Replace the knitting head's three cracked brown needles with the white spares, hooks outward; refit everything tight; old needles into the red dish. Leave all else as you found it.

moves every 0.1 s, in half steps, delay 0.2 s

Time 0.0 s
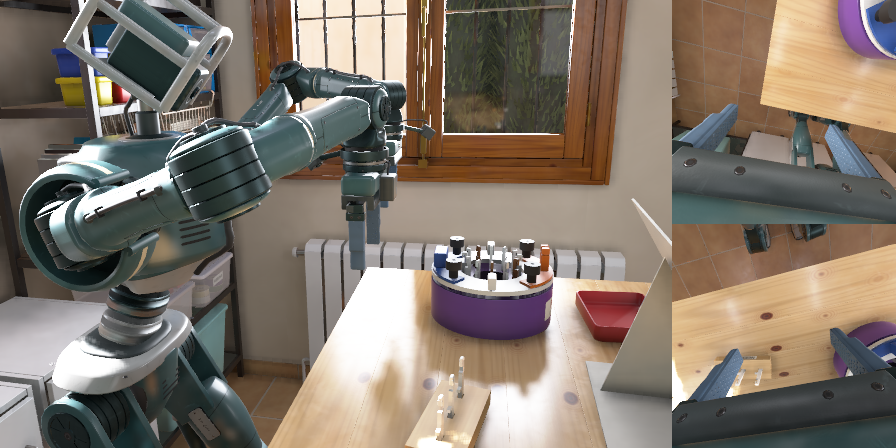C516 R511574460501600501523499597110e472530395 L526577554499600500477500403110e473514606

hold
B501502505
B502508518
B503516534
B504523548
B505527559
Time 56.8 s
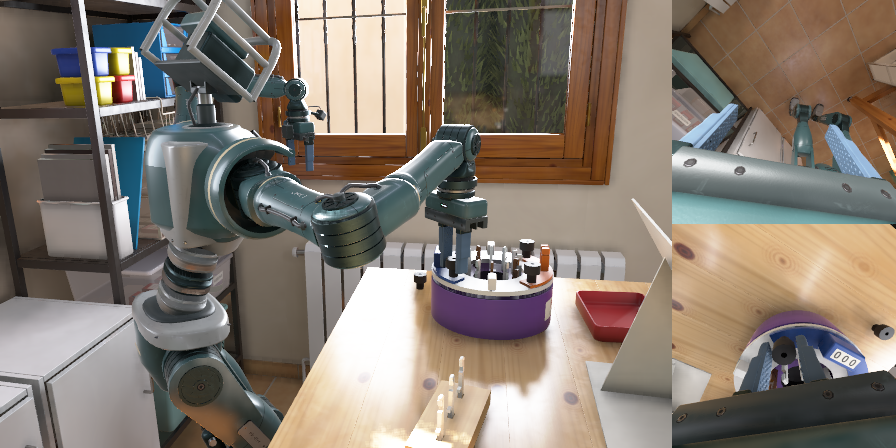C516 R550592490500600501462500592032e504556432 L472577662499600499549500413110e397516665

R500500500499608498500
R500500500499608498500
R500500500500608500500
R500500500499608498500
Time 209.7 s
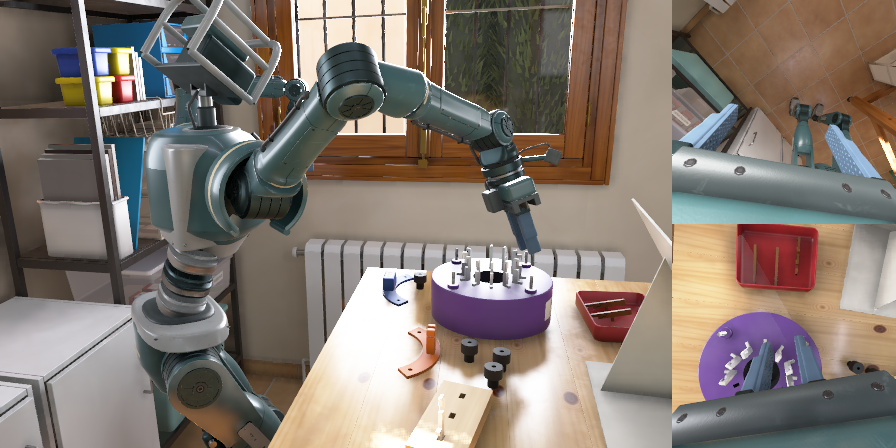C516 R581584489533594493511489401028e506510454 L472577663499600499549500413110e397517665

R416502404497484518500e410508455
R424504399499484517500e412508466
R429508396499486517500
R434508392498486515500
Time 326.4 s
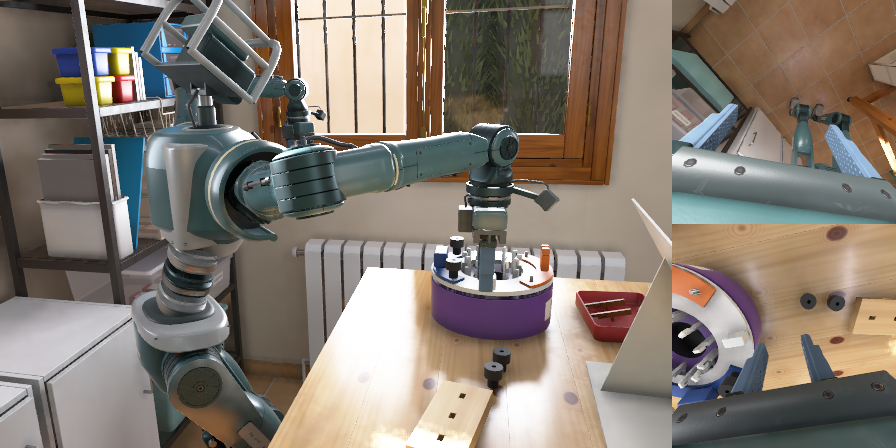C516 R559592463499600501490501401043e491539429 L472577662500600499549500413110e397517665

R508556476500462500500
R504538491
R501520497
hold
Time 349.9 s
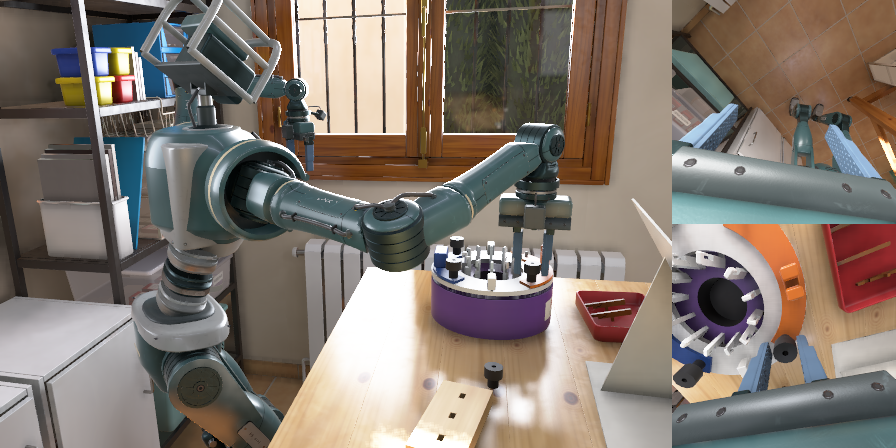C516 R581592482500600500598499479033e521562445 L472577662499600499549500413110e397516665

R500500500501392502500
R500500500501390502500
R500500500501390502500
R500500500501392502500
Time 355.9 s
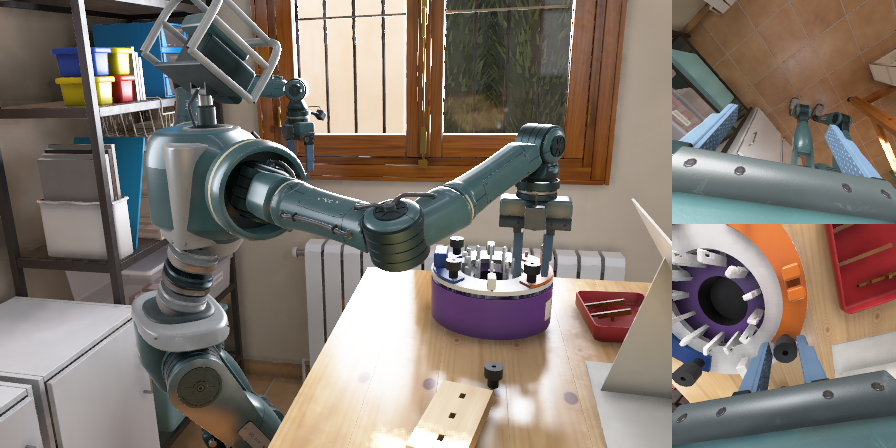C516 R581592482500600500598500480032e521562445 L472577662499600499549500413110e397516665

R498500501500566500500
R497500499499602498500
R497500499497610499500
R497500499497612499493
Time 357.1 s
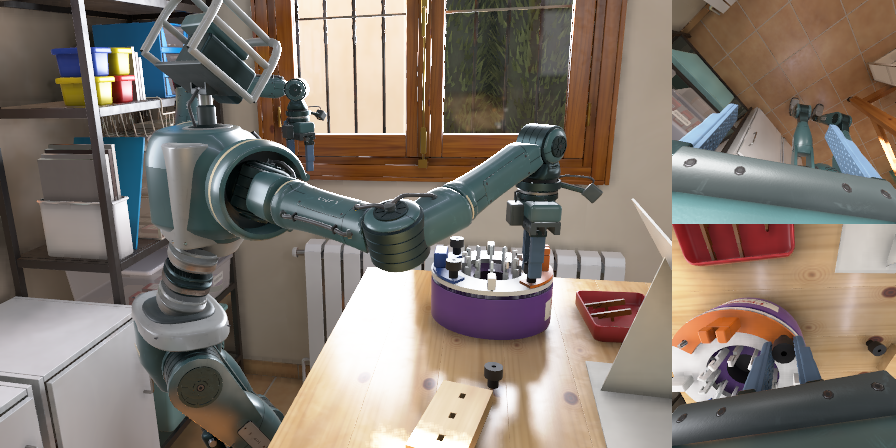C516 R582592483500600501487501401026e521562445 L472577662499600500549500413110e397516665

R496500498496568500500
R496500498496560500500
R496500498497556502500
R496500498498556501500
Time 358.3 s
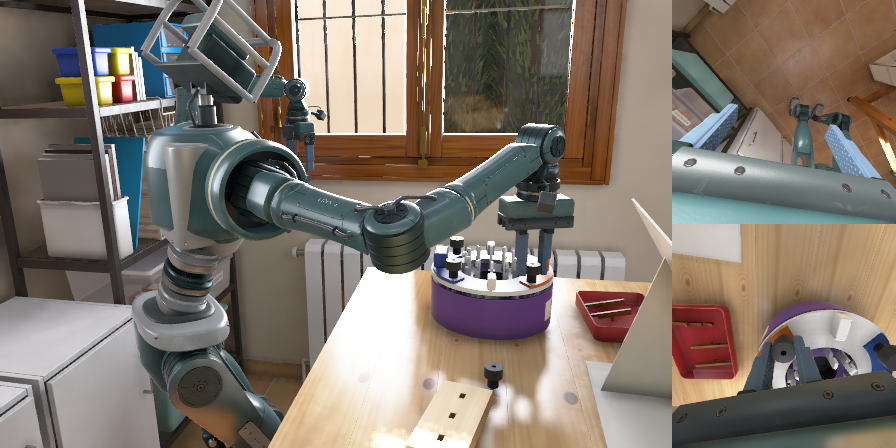C516 R582592483501600501400501493025e521563445 L472577662499600499549500413110e397516665

hold
hold
R499500498500516500500
R499500498500532500500
R499500498500540500500
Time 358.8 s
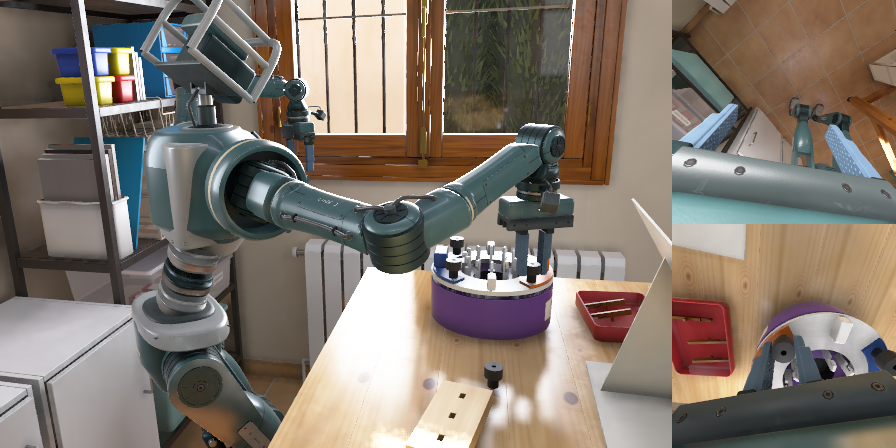C516 R582592483501600501401501486025e521563445 L472577662499600499549500413110e397516665

R499500498500540500500
R499500498500526500500
R499500498500512500500
hold
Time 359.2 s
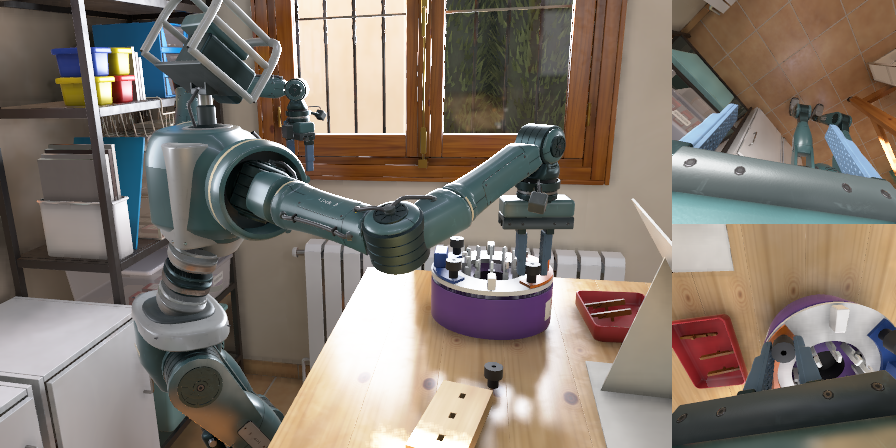C516 R582592483501600501400501510025e521563445 L472577662499600499549500413110e397516665

hold
R497500499498504501513
hold
R500498500500502500500
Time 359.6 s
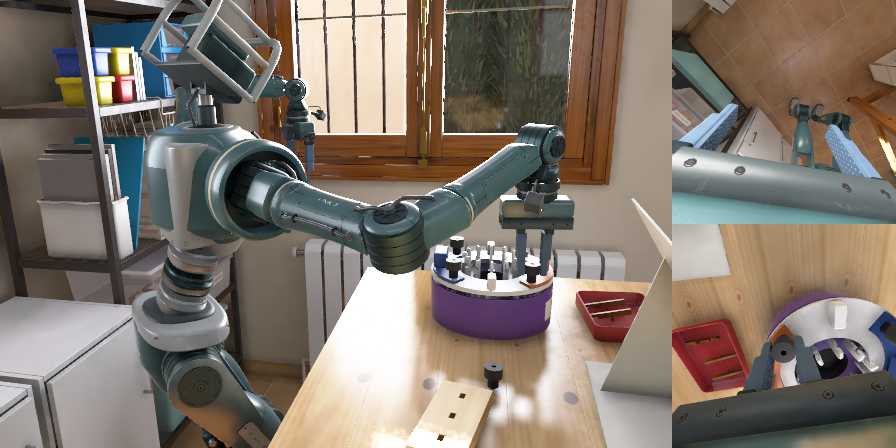C516 R582592483501600501401501514025e521563445 L472577662499600499549500413110e397516665

hold
R500490500
R500472500
R499456510500490500500
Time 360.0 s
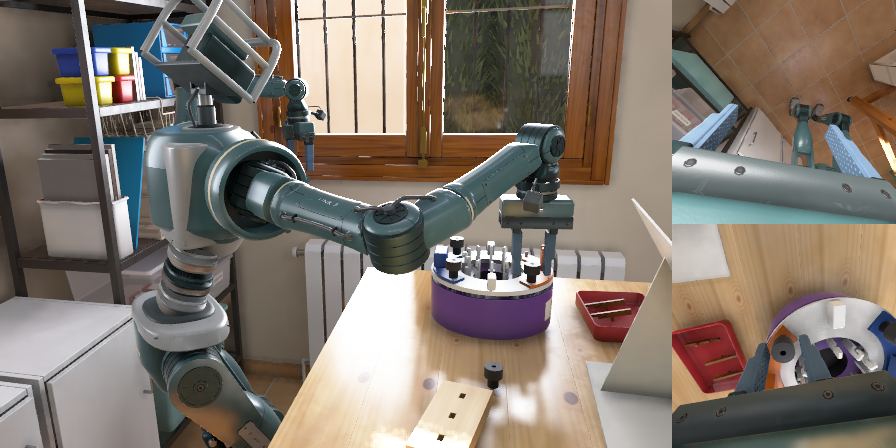C516 R582592483501600501401501515038e521563445 L472577662499600499549500413110e397516665

R497450528500472500500
R491456553500448500500
R483466577500420500500
R473482574501404502504
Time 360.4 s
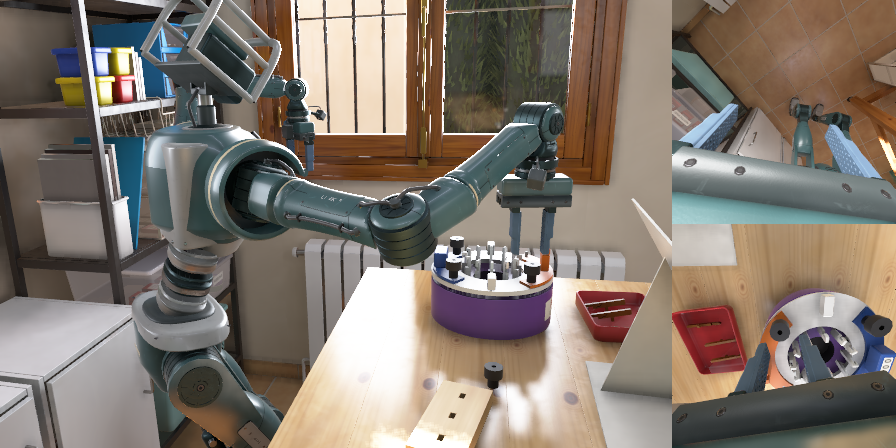C516 R581582487501600501400501500038e523561448 L472577662499600500549500413110e397516665

R464496549501402502500
R458506508500402500500
R455514462500400500500
R456522426501400502500
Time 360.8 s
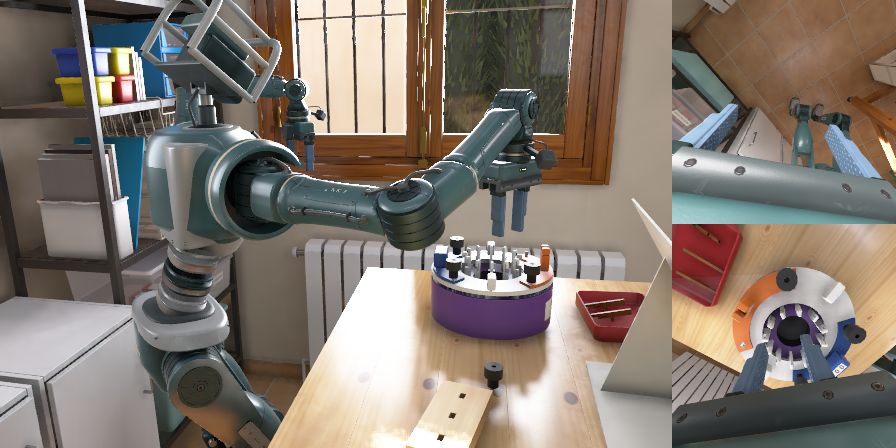C516 R574579500500600501424501434042e527557452 L472577663499600499549500413110e397516665

R461528404501402502500
R465532392501404502500
R467534388501408502500
R470536389499412503500e415488452
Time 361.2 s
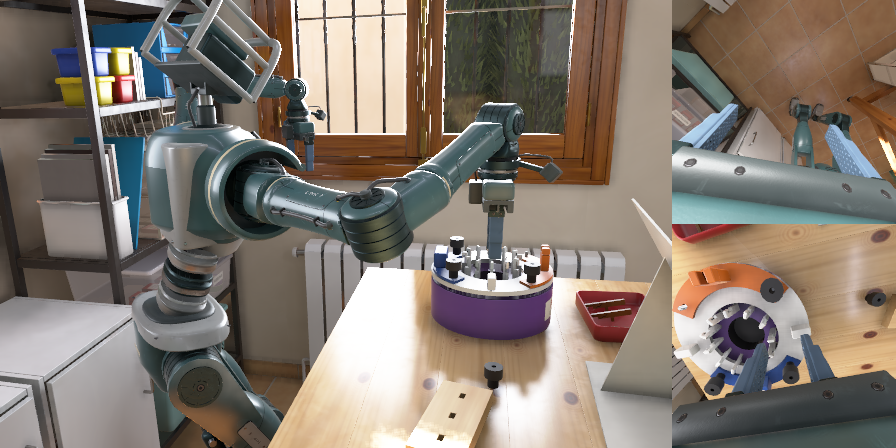C516 R565584483501600501489501401042e513557439 L472577662499600499549500413110e397516665

R473538389499414503500e417492463
R477544392501418502500e425490472
R479552395501420502500e435488480
R484554411500432500500e448494485
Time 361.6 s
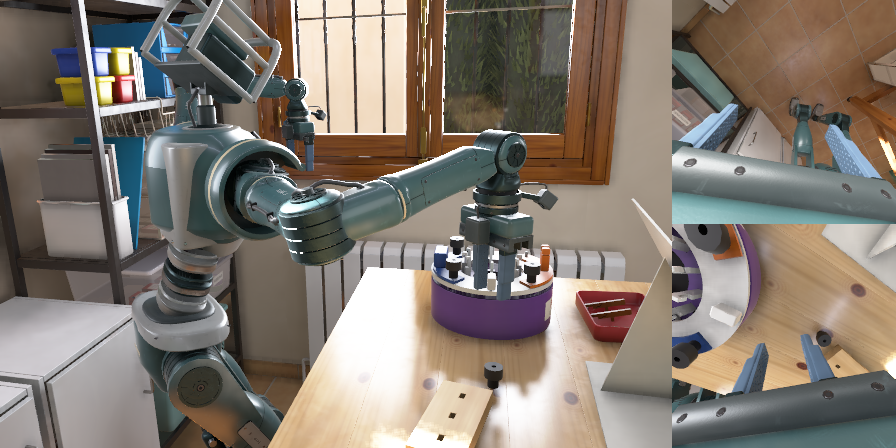C516 R559593458500600500553500415042e494554428 L472577662499600499549500413110e397516665

R488556432500452500500
R492550458500472500500
R496536479500488500500
R498520494
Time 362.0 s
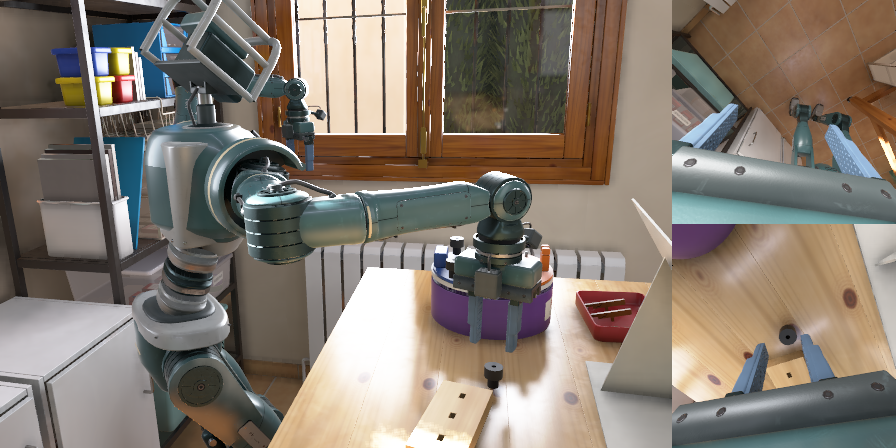C516 R556605440500600500584500446042e483552425 L472577662500600499549500413110e397516665

R499508498
hold
hold
hold
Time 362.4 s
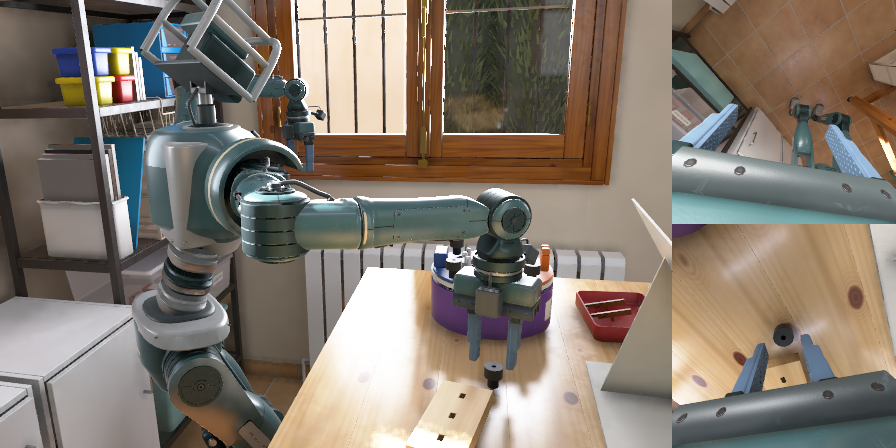C516 R556609439500600500586500448042e481552424 L472577662499600499549500413110e397516665

R503508505500496500493
R508518509500494500500
R506528506
R501534502
R500528500
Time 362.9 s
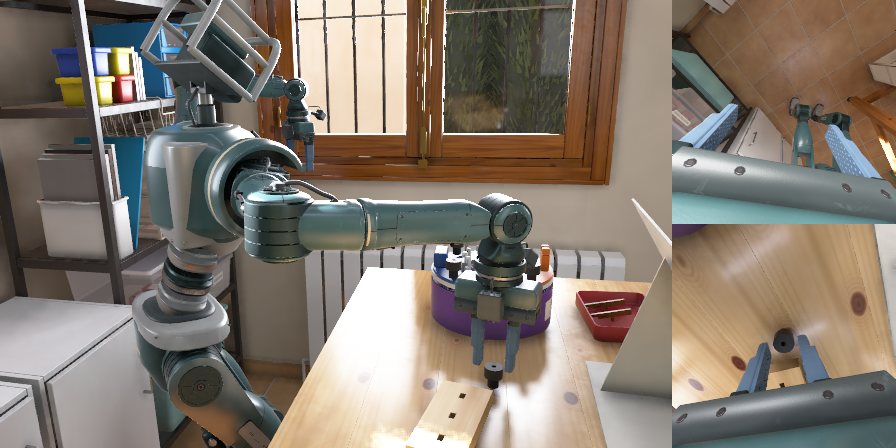C516 R557612440500600500587500451035e482552425 L472577662499600499549500413110e397516665

R500516500500500500485
R500508500
hold
hold
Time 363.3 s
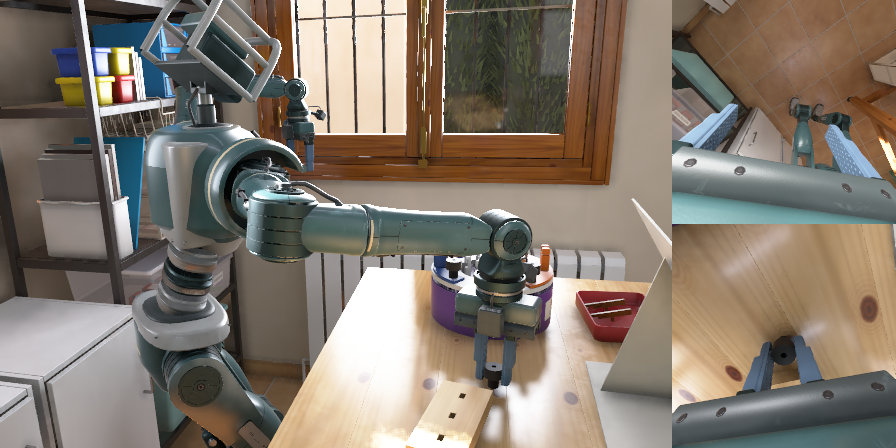C516 R557617440500600500587500451026e483552425 L472577662499600499549500413110e397516665

R500500500500500500493
R500482500500498500500
R502458503500490500504
R507428519500466500500e508506502
R516408537500438500500e525510506
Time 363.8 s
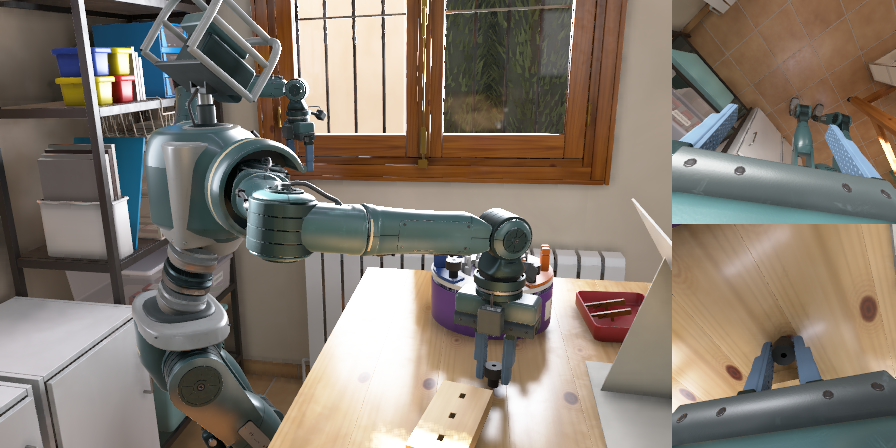C516 R557615440500600500587500451026e483552425 L472577662499600500549500413110e397516665

R527410558501418502500e548512512
R536420579501406502500e572508523
R542434592501400502500e583512530
R544446600501398502500
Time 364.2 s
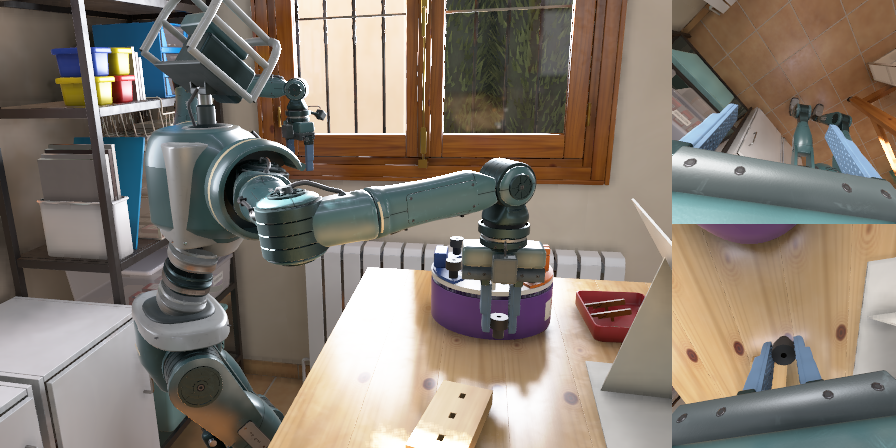C516 R560597448500600500600500491026e488553426 L472576662500600500549500413110e397516665

R549454604501398502500
R548464607501398502500
R550472608503398501500
R550478608502398499500
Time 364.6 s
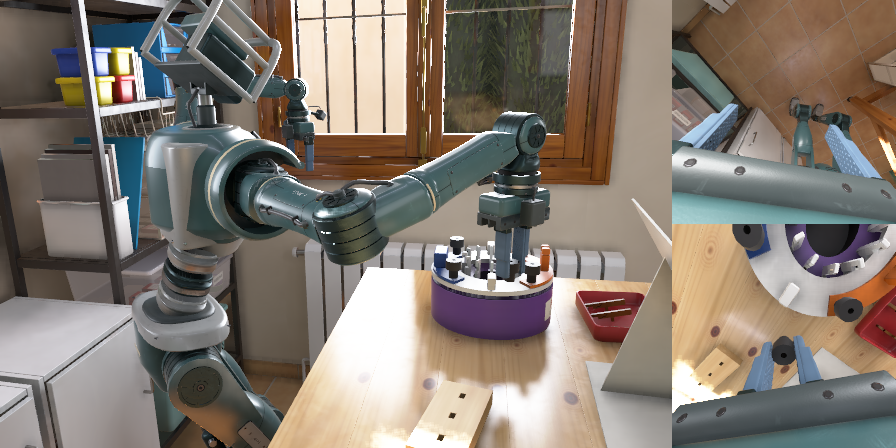C516 R569584469500600500577500563026e507556435 L472577662499600500549500413110e397516665

R551486610500398500500
R548492609501398502500e564476578 Le500500500
R543502601503404501500e544460567
R538508587503418498500e536470560
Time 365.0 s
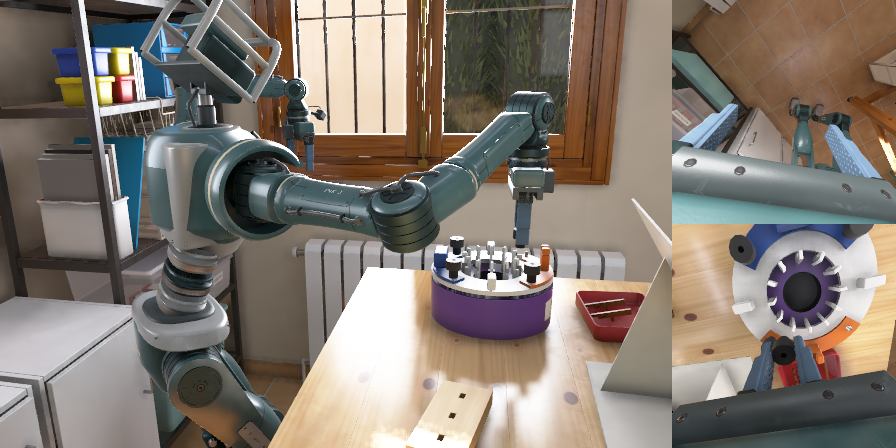C516 R580579493500600500510500599026e526556451 L472577662499600500549500413110e397516665

R529518560502448499500e522490543
R517524534500474500500
R509518514
R502508503
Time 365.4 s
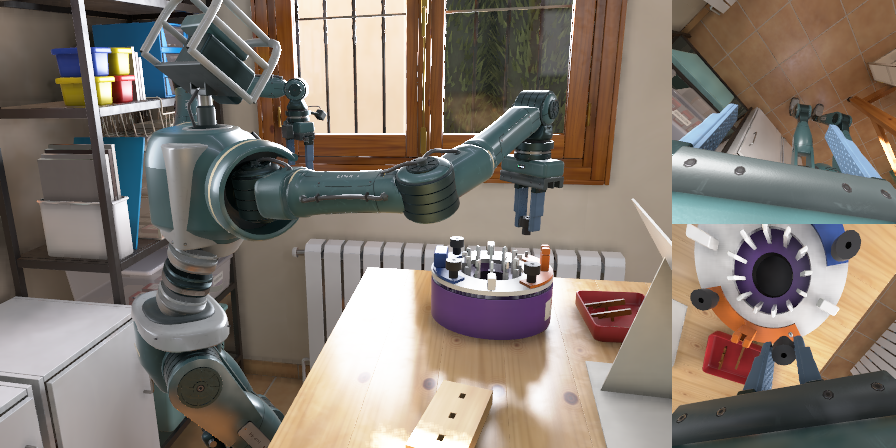C516 R588580511500600500455500590026e535551465 L472577663499600500549500413110e397516665

hold
R499502498
hold
hold
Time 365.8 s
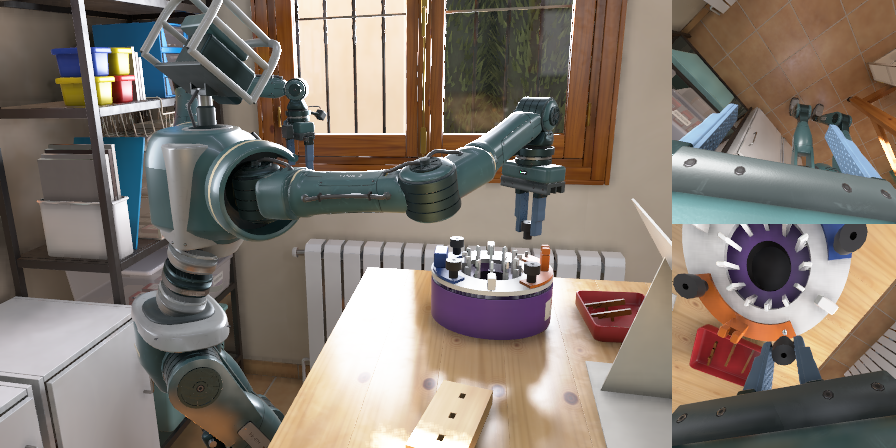C516 R589583514500600500450500586026e536551466 L472577662499600500549500413110e397516665

hold
R501504502500498500500
R501508502
R500510500
R500510500
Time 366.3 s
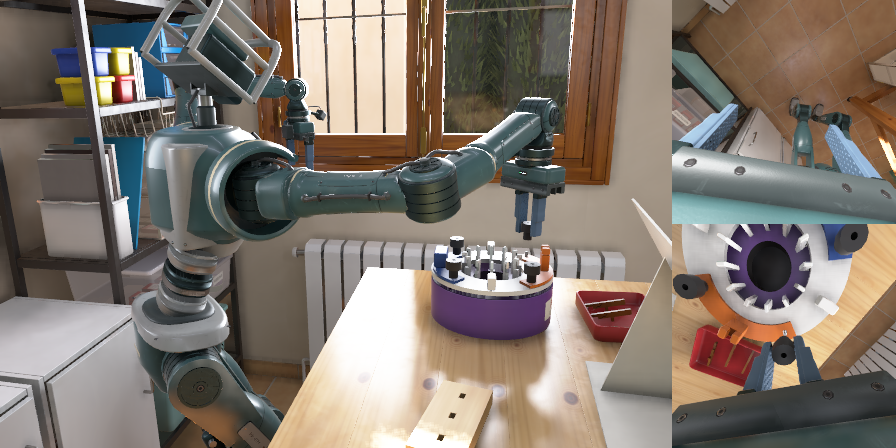C516 R589583514500600500449500586026e535551466 L472577662499600499549500413110e397517665

R500510500
R500510500
R500510500
R500510500
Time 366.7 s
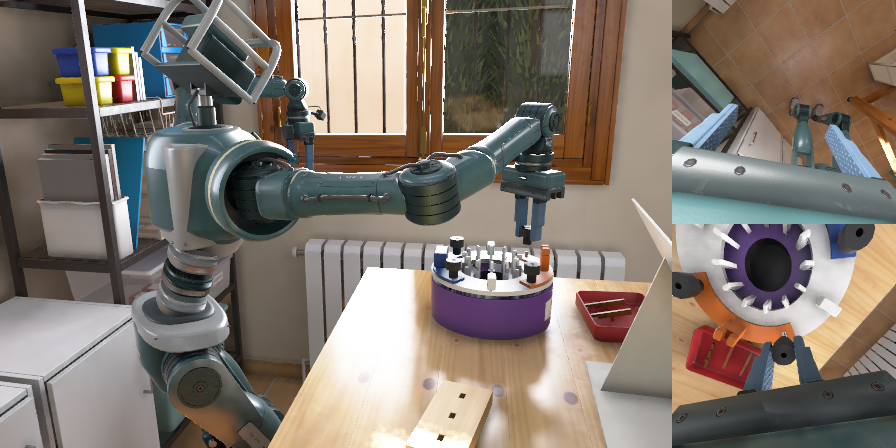C516 R589586514500600500449500586026e535552466 L472577662499600499549500413110e397517665

R500510500
R500510500
R500510500
R500510500
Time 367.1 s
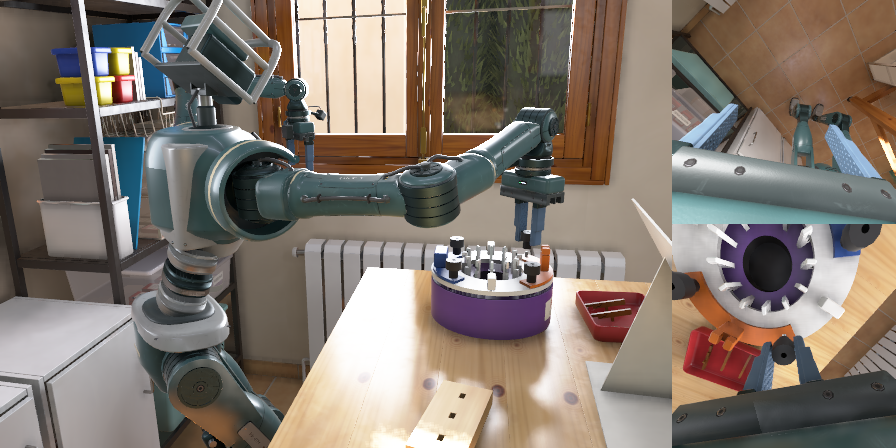C516 R589588514500600500449500586026e535553465 L472577662499600499549500413110e397517665

R500510500
R500510500
R500510500
R499510498
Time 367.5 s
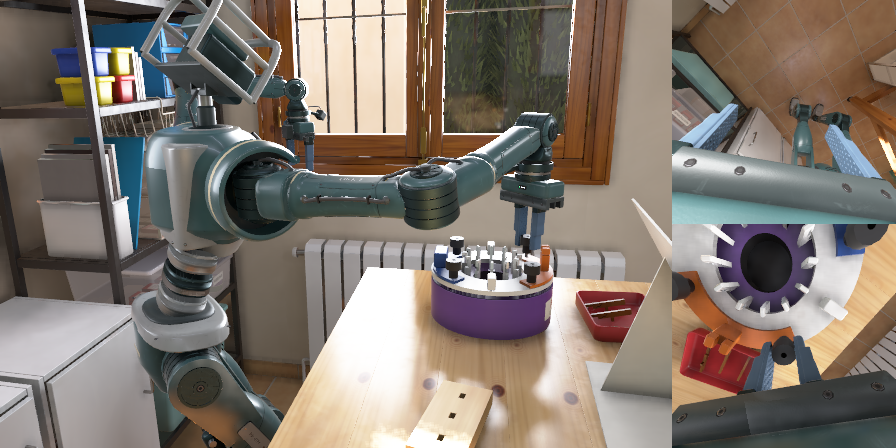C516 R589590514500600500449500586026e535554465 L472577662499600499549500413110e397517665

R502510499
R502514499
hold
R502502499
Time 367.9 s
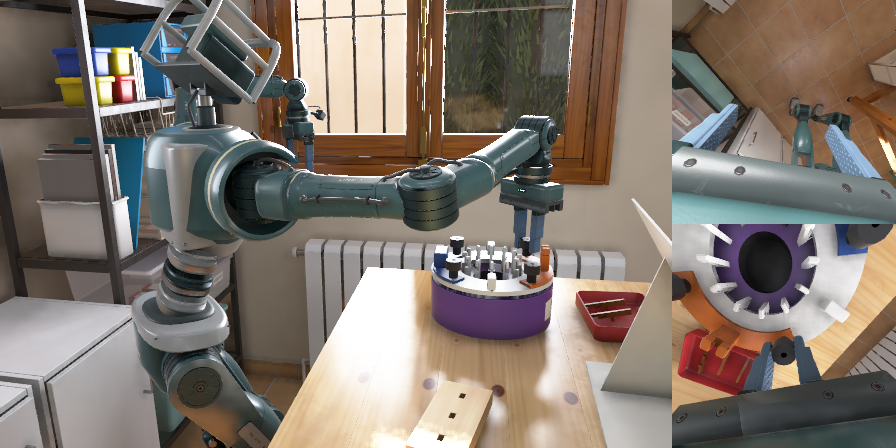C516 R589591514500600500449500586026e535554464 L471577663500600499549500413110e397516665

hold
hold
hold
hold
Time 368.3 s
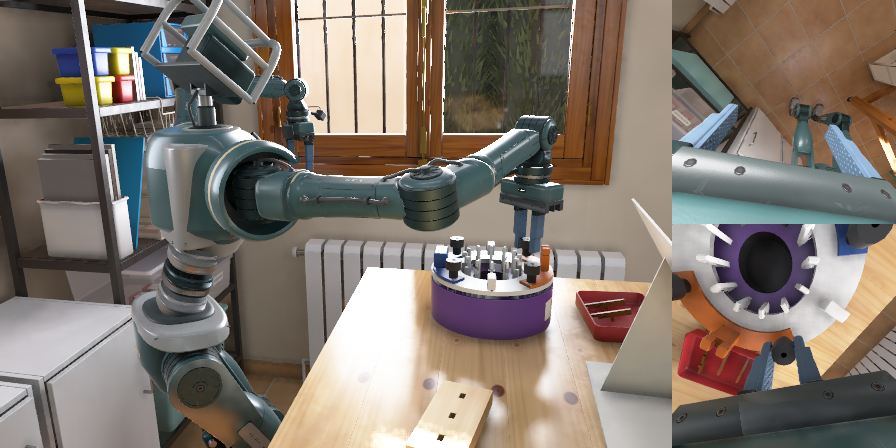C516 R589591514500600500449500586026e535554465 L472577662499600499549500413110e397517665

hold
R502502499500508500500
R500502500499546498500
R500502500499586498500
R500502500499604498500
R502502499497608499500
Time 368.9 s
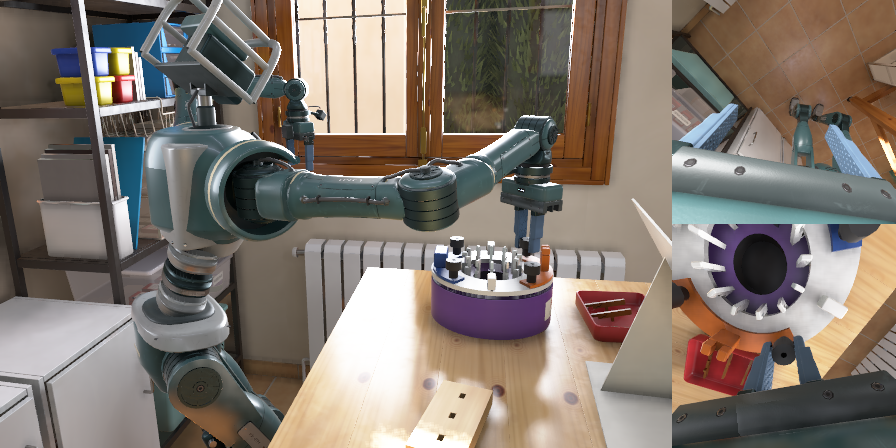C516 R589591514500600500462500593026e535554464 L472577662500600499549500413110e397517665

R500502500497610499500
R500502500497610499500
R500502500497608499500
R500502500497608499500e501494502
